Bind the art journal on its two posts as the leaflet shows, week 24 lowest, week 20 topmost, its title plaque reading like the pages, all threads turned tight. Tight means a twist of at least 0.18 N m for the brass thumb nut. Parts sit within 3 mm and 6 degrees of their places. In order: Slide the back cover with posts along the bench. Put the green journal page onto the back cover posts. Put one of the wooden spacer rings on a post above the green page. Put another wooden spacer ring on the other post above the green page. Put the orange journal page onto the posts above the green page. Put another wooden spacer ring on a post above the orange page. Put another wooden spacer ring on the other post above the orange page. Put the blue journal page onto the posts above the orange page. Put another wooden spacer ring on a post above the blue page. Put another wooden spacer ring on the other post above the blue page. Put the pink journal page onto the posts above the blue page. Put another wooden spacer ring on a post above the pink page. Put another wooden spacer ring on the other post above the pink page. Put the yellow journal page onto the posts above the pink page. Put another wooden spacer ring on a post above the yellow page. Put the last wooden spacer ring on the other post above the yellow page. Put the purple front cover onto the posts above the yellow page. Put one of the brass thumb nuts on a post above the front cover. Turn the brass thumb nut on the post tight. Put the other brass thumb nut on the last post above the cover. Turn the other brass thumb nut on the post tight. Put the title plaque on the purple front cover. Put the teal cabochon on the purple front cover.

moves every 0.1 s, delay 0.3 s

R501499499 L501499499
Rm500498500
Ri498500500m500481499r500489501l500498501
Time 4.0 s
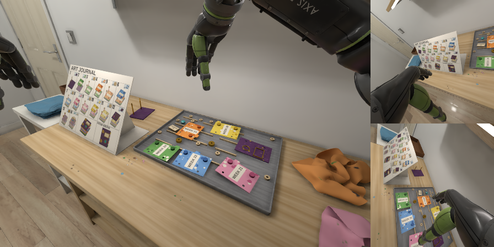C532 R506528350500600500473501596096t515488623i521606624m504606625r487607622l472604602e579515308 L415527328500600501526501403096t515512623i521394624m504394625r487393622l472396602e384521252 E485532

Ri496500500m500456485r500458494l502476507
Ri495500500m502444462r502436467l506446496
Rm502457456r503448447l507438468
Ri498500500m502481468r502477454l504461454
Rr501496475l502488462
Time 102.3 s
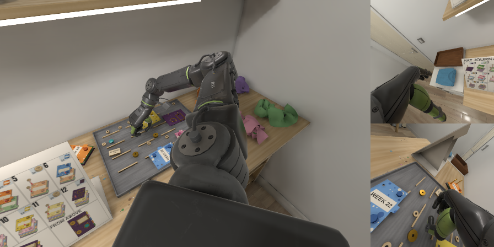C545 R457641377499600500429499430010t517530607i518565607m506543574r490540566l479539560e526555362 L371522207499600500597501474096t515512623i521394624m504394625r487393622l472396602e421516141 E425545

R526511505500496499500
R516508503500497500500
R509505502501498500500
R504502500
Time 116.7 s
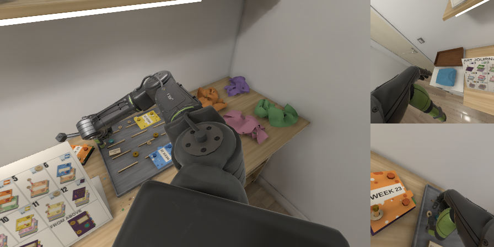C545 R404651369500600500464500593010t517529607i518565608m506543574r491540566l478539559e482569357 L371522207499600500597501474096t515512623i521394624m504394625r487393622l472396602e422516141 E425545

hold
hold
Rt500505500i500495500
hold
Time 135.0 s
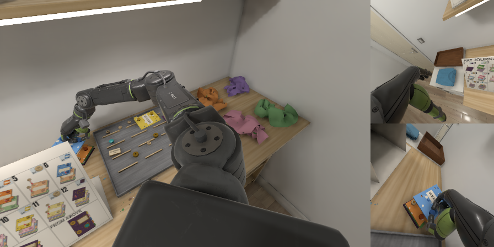C545 R387636360497600503405498468005t518532606i519560608m507545563r490543556l478542551e482567357 L371522207499600500597501474096t515512623i521394624m504394625r487393622l472396602e422516141 E425545

R501501499
R501501499
R501501499
R501501499
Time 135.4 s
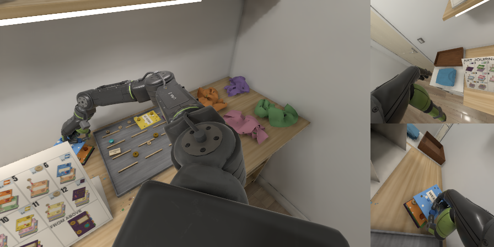C545 R387637360497600503405498468005t518532606i519560608m507545563r490543556l478542551e482568357 L371522207499600500597501474096t515512623i521394624m504394625r487393622l472396602e422516141 E425545

hold
Rt502509496
hold
hold
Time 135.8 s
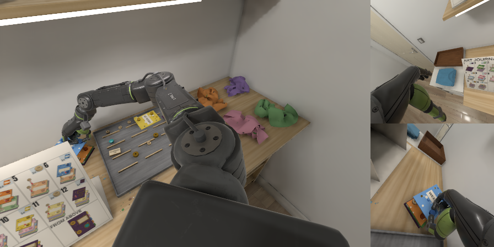C545 R387638360497600503405498468005t518532606i519560608m507545563r490543556l478542551e482568357 L371522207499600500597501474096t515512623i521394624m504394625r487393622l472396602e422516141 E425545

hold
R501502500
R501505500
R501508500
R500510499
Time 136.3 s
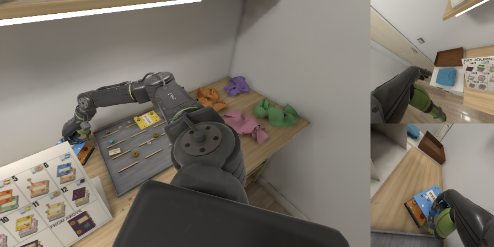C545 R387638360497600503405498468006t518532607i519560608m507545563r490543556l478542551e482569357 L371522207499600500597501474096t515512623i521394624m504394625r487393622l472396602e422516141 E425545

R501513499e493504497
R501514499
R500510499
R501507499
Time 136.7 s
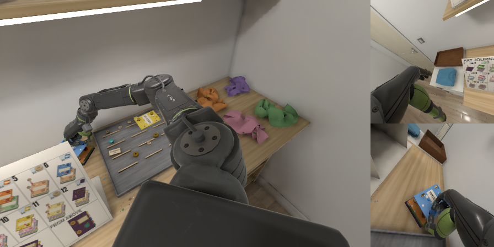C545 R387643360497600503405498468006t519532607i519560608m507545563r490543556l478542551e481571356 L371522207499600500597501474096t515512623i521394624m504394625r487393622l472396602e422516141 E425545

R501503499
R501503499t501507497i500492496
Rt500503499i500497499
Rt500499500i500501500
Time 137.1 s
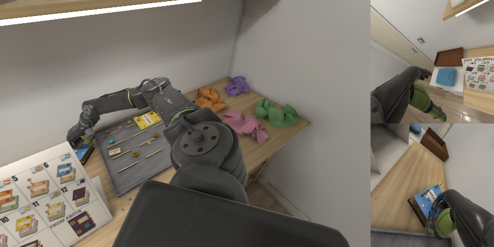C545 R387647360497600503405498468006t519532607i519560608m507545563r490543556l478542551e480572355 L371522207499600500597501474096t515512623i521394624m504394625r487393622l472396602e422516141 E425545

Rt500497500i500503500
Rt500495501i500505499
Ri500504500
Rt500498500
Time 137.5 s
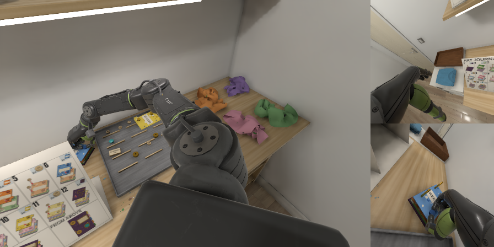C545 R387648360497600503405498468007t518532607i519561608m507545563r490543556l478542551e480573355 L371522207499600500597501474096t515512623i521394624m504394625r487393622l472396602e422516141 E425545

hold
R501499499
hold
hold
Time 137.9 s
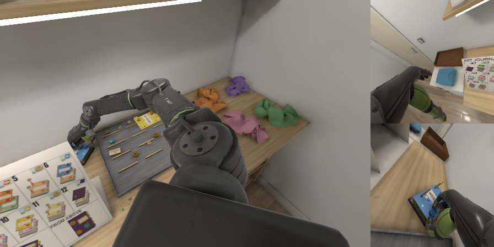C545 R387648360497600503405498468013t518528607i518565608m507545563r490543556l478542551e480573355 L371522207500600500597501474096t515512623i521394624m504394625r487393622l472396602e422516141 E425545

R501488499
R501477499
R503471503501500500500m500499504r500498503l501498502
R505474507t499501499i499499499m499498512r501497510l501497508
R508484515503499501500t499502500m500499508r500498506l501498505
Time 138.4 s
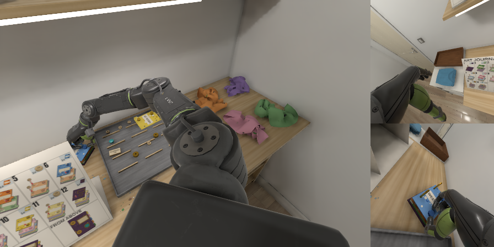C545 R387644360497600503405498468013t518528607i518565608m507545563r490543556l478542551e481571356 L371522207500600500597500474096t515512623i521394624m504394625r487393622l472396602e422516141 E425545

R513495523504499501500m500500506r500499504l500499503
R517506532505499501500t500501500m500501503r500500502l500500502
R519513537506498501500
R518515536507498501500r500500502
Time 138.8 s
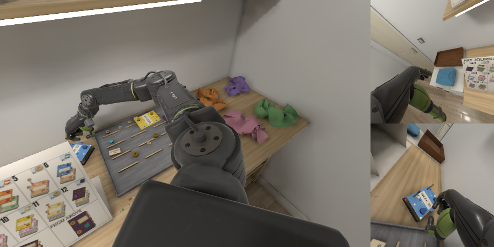C545 R390637367496600507406498467010t517529607i518565607m506543572r490540563l479539557e485568358 L371522207499600500597501474096t515512623i521394624m504394625r487393622l472396602e422516141 E425545

R517514532506499502500l500500501e501506500
R513511525505499502500r500500501
R510509518504499501500
R507507511
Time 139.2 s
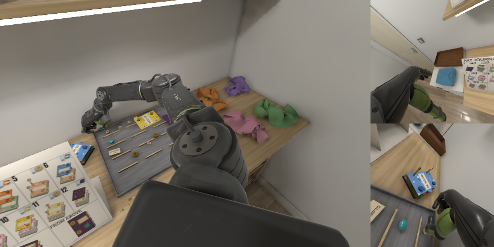C545 R397644382494599515407499464010t518529606i518565607m506544574r490540566l478539559e487571358 L371522207499600500597501474096t515512623i521394624m504394625r487393622l472396602e422516141 E425545

R505504506502500500500
R502501502
R501499500
hold
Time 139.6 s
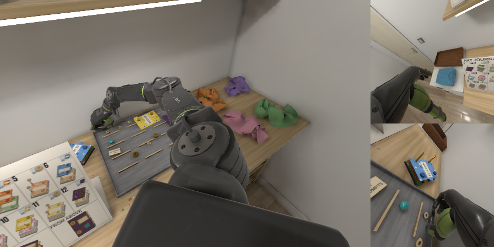C545 R400648389493598519407500464010t518529606i518565607m506544574r490540566l478539559e487573358 L371522207499600500597501474096t515512623i521394624m504394625r487393622l472396602e422516141 E425545

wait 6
R501503498
R501508498
R501511499
R502510499
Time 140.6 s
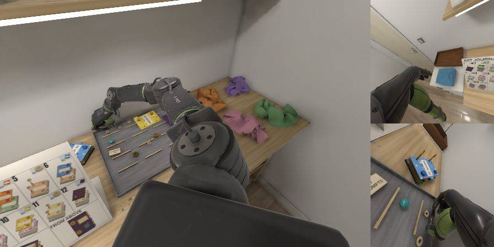C545 R400648389493598520407500464010t518529606i518565607m506544574r490540566l478539559e487573358 L371522207499600500597501474096t515512623i521394624m504394625r487393622l472396602e422516141 E425545

R501507498
R501504499
R501501499
R501500499
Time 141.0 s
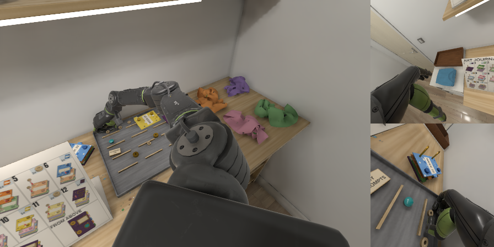C545 R401653389493598520407500464010t518529606i518565607m506544574r490540566l478539559e486576356 L371522207499600500597501474096t515512623i521394624m504394625r487393622l472396602e422516141 E425545

hold
hold
Rt500505500i501495500
hold
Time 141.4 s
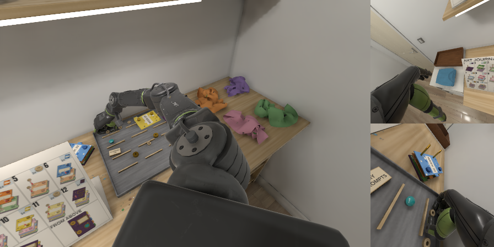C545 R400654389493598520407500464010t518529606i518565607m506544574r490540566l478539559e485577356 L371522207499600500597501474096t515512623i521394624m504394625r487393622l472396602e422516141 E425545

hold
Rt500498500i499500500
Rt500500499i500498499m500500498r500500498l501500499
Rm500500497r500500497l501500497
Rt500502499i500497499m500500497
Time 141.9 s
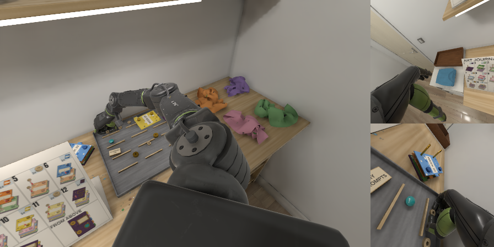C545 R400654389493598520407500464005t518533607i518562608m506544574r490540566l478539559e485577356 L371522207499600500597501474096t515512623i521394624m504394625r487393622l472396602e422516141 E425545

Rt500502499m500500497r500500497
Rt500502499i500497499m500500497r500500497l500501498
Rm500500497
Rm500500497r500501498l500501498
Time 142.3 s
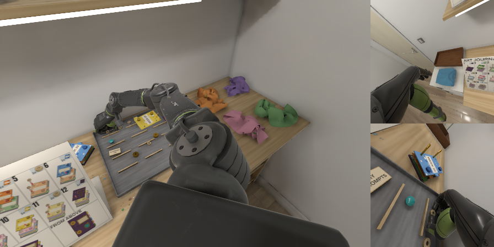C545 R401654389493598520407500464006t518532606i518561608m506544572r490540563l479539557e485577356 L371522207499600500597501474096t515512623i521394624m504394625r487393622l472396602e422516141 E425545

R500496499
R501488498
R501478497
R498469492499499500500
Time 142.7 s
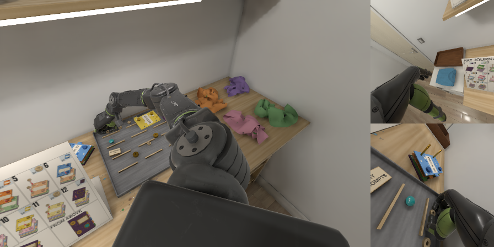C545 R400654389493598520407500464005t518532606i518561608m506544568r490540561l479540555e485577356 L371522207499600500597501474096t515512623i521394624m504394625r487393622l472396602e422516141 E425545

R495465485
R490465475499497499500
R485469465498496499500e497484503
R482478457497495499500e492488500
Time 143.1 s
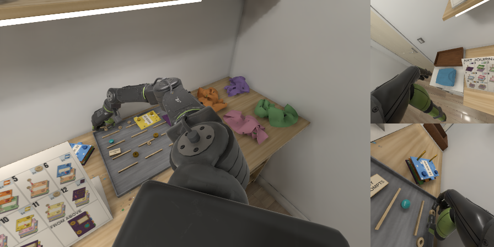C545 R400645387492598519407500463005t518533606i518561608m506544567r490541560l479540554e489571359 L371522207499600500597501474096t515512623i521394624m504394625r487393622l472396602e422516141 E425545

R480487453497494499500e488495497
R479494450497494498500e481498495
R479498452497494498500
R482500458498495499500
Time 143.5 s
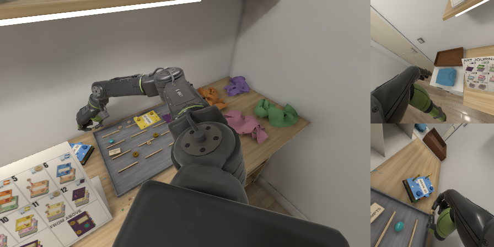C545 R393634372493599516410500457005t518533606i518561608m506544567r490541560l479540554e487566359 L371522207499600500597501474096t515512623i521394624m504394625r487393622l472396602e422516141 E425545

R487502466498496500500
R492502477498497500500
R495501486
hold
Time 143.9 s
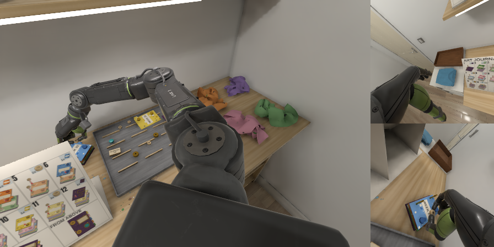C545 R385633353494599512413501450005t518533606i518561608m506544567r490541560l479540554e480566357 L371522207500600500597500474096t515512623i521394624m504394625r487393622l472396602e422516141 E425545

R501500498
hold
R501499499
hold
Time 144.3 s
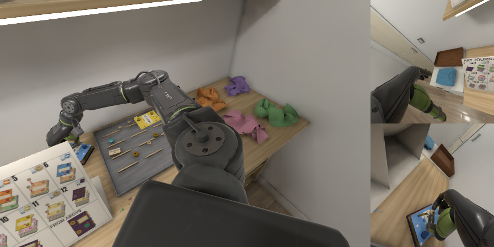C545 R383634348494599510414500448005t518533606i518561608m506544567r490541560l479540554e478566356 L371522207499600500597501474096t515512623i521394624m504394625r487393622l472396602e422516141 E425545

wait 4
R503500498501499501500
R505502496t500501500i501496498
R506502496501500501500
R505501497
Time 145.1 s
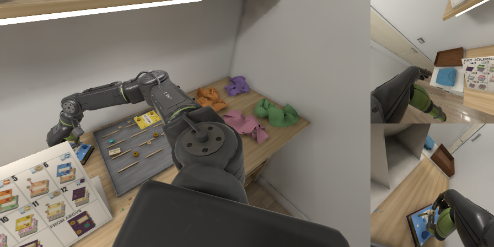C545 R383634347493599510415500448005t518533606i518561608m506544567r490541560l479540554e479567356 L371522207500600500597501474096t515512623i521394624m504394625r487393622l472396602e422516141 E425545

R503501497501500500500
R501502498
R500502499
R500502499
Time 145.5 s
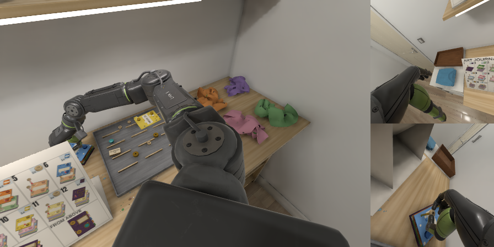C545 R385636346493599512415500448005t518532606i518561608m506544567r490541560l479540554e480567357 L371522207499600500597501474096t515512623i521394624m504394625r487393622l472396602e422516141 E425545

R501501499
R501501499
hold
hold
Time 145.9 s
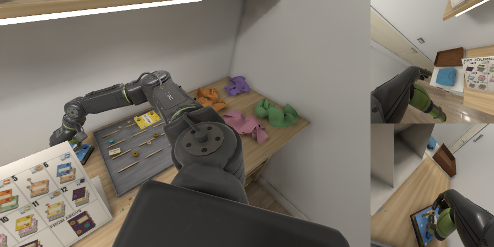C545 R384637346493599512415500448005t518532606i518561608m506544567r490541560l479540554e480567357 L371522207500600500597501474096t515512623i521394624m504394625r487393622l472396602e422516141 E425545

hold
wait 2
R501501500495500497500
R500503501491500494500
R500506501489500493500
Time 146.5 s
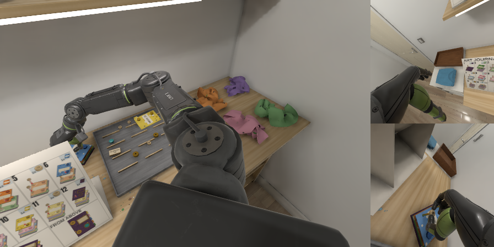C545 R384637346493599512415500448005t518532606i518561608m506544567r490541560l479540554e480567356 L371522207499600500597501474096t515512623i521394624m504394625r487393622l472396602e422516141 E425545

R500508500489500494500
R500514500493500496500
R501518499
R501514499
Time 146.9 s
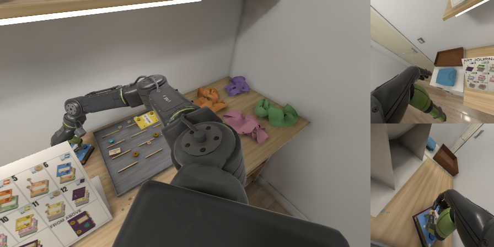C545 R385640346501600499415500448005t518532607i518560608m506544567r490541560l479540554e475571353 L371522207499600500597501474096t515512623i521394624m504394625r487393622l472396602e422516142 E425545

R501507499
R501504499
R501503499i500498499
R501502499t500501500i500499500
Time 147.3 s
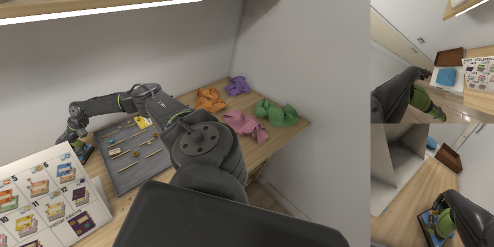C545 R385646346504600495415500448005t518532607i518560608m506544567r490541560l479540554e473575351 L371522207500600500597501474096t515512623i521394624m504394625r487393622l472396602e422516141 E425545

R501500500t500499500i500501500
Rt500496500i500503500
hold
hold
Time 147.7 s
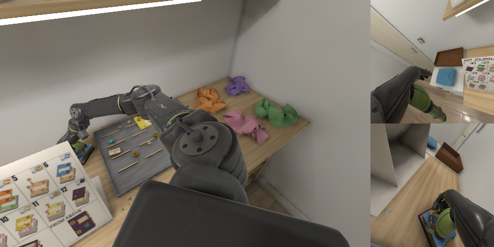C545 R385648346503600495415500448006t518532607i518561608m506544567r490541560l479540554e472576351 L371522207499600500597501474096t515512623i521394624m504394625r487393622l472396602e422516142 E425545

Rt500501500i500502500m500500503r500500502l500500502
Rt500501500m500500505r500499503
Rm500500505
Rm500500504r500500502l500500502
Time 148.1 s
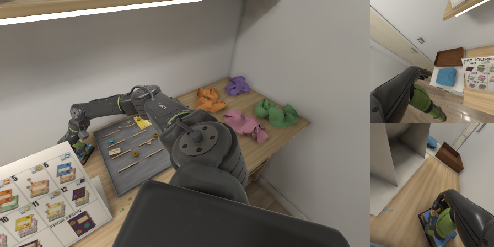C545 R385648346504600495415500448011t518528607i518563608m506544567r490541560l479540554e473576351 L371522207500600500597500474096t515512623i521394624m504394625r487393622l472396602e422516141 E425545

Rr500500502
R501496499r500500502l500500502
R501486499m500500501r500500502e500490503
R501475499
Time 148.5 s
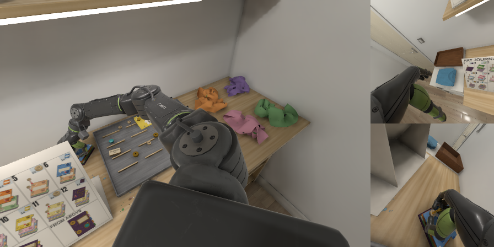C545 R385648346504600495415500448010t518529607i518565608m506544573r490540564l478540557e472576351 L371522207499600500597501474096t515512623i521394624m504394625r487393622l472396602e422516141 E425545

R502465499l501499501
R504461498499501500500
R513462499500503500500l500499501
R525468498500506500500
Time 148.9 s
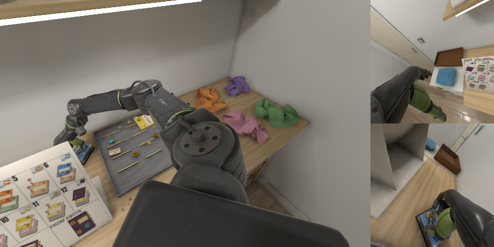C545 R385639346503600495415500448010t518529607i518565608m506544574r490540566l478540559e475570353 L372522207499600500597501474096t515512623i521394624m504394625r487393622l472396602e422516141 E425545

R540476496500510499500
R552482495500513499500
R560487495501514500500
R564489495501515500500
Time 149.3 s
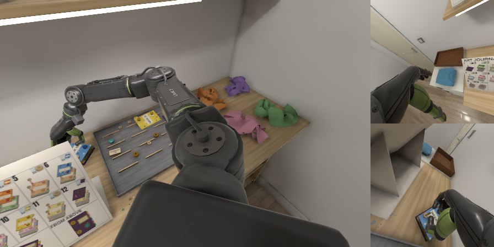C545 R395626345503600495410501456010t518529607i518565608m506544574r490540566l478539559e488563360 L372522207500600500597500474096t515512623i521394624m504394625r487393622l472396602e422516141 E425545

R564491497500516499500
R564493500500517499500
R564495503500517499500
R563497506500517499500e563486481 Le499500501
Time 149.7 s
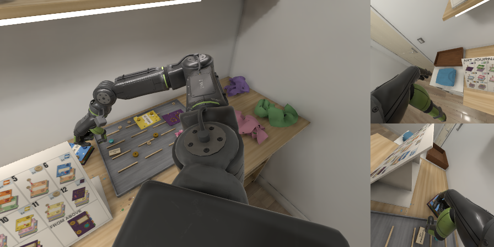C545 R421621345502600496403501477010t518529607i518565608m506544574r490540566l478539559e517556363 L371522207499600500597501474096t515512623i521394624m504394625r487393622l472396602e421516141 E425545

R562499511500517499500
R560501515501517499500
R560505520501517499500
R558508524501517500500e543486466
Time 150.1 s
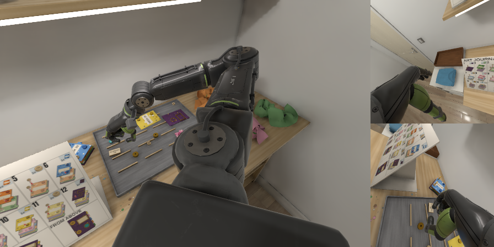C545 R448620349501600497400501503010t518529607i518565608m506544574r490540566l478539559e544550355 L371522207500600500597500474096t515512623i521394624m504394625r487393622l472396602e421516142 E425545

R555510528501517500500e537490467
R552512532501517500500e528494471
R550515535500517499500
R548517538500517499500
